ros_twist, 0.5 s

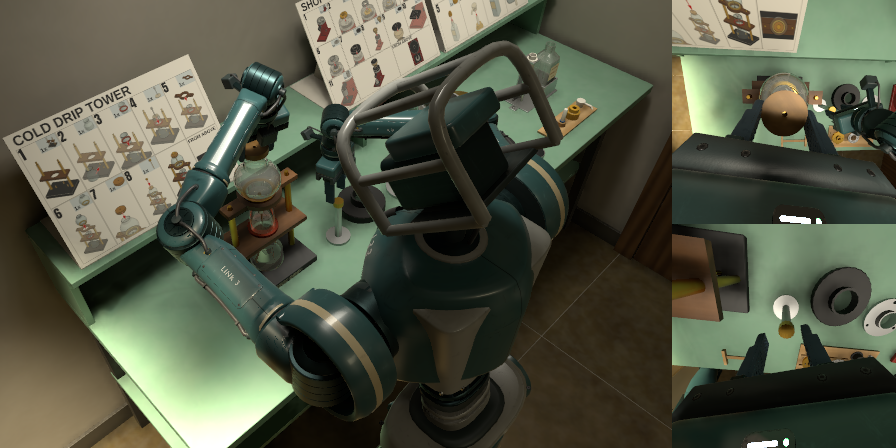R 506 -244 166, -1 1 -100, 32 -95 -1, 46. L 543 -51 391, 31 -6 -95, -21 -98 -1, 56. Base. Camera -278 529 1244, 48 -48 -74, -70 -71 0

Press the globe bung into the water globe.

right_twist: {linear: {x: 0.000, y: 0.000, z: 0.000}, angular: {x: 0.00, y: 0.00, z: 0.00}}
right_gripper: {position: 0.046}
left_twist: {linear: {x: 0.011, y: -0.008, z: -0.027}, angular: {x: -0.01, y: 0.00, z: 0.03}}
left_gripper: {position: 0.045}
cmd_vel: {linear: {x: 0.000, y: 0.000}, angular: {z: 0.000}}
